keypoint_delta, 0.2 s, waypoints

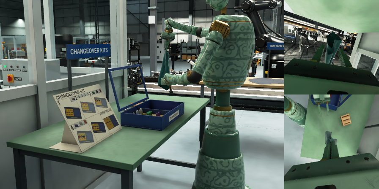R 203 35 2431, -13 95 -28, -99 -15 -2, 2. L 201 312 2237, 7 28 96, -100 0 8, 46. Base. Camera 504, 0 17 98, 100 1 0

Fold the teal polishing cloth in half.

R507493481492498500501499500 L494504504503487503503487502 B500501500
